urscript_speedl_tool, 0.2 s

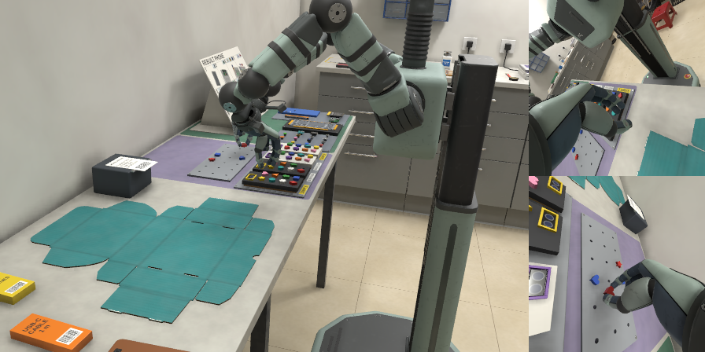R -48 512 1610, -1 100 0, -86 -1 -51, 6, tips 13 26 104, 13 52 105, 5 38 54, -8 35 49. L 22 442 1234, 1 100 0, -73 0 -68, 21, tips 12 -23 105, 20 -56 105, 5 -56 106, -8 -34 55. Base. Camera 557, 1 36 93, 100 -4 0

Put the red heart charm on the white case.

speedl(in_tool([0.186, -0.118, -0.004, -0.01, 0.05, 0.05]), a=5) # right
rq_move(255) # right
set_thumb([0.000, 0.000, 0.000]) # right
set_index([0.000, 0.000, 0.000]) # right
set_middle([0.000, 0.000, 0.000]) # right
set_ring([0.000, 0.000, 0.000]) # right
speedl(in_tool([0.000, 0.000, 0.000, 0.00, 0.00, 0.00]), a=5) # left
rq_move(188) # left
set_thumb([0.000, 0.000, 0.000]) # left
set_index([0.000, 0.000, 0.000]) # left
set_middle([0.000, 0.000, 0.000]) # left
set_ring([0.000, 0.000, 0.000]) # left
set_base([0.000, 0.000, 0.00])
